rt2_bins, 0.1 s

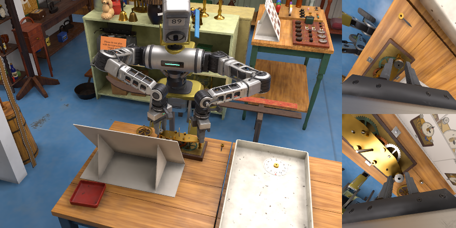R 415 2 92, 0 0 -100, 82 -57 0, 32. L 434 191 92, 0 0 -100, 93 37 0, 32. Base. Camera 1556 278 1049, -79 -16 -59, -19 98 0

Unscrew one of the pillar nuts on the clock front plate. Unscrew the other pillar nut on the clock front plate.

0 128 128 128 128 128 82 180 128 128 128 128 128 83 180 128 128 128
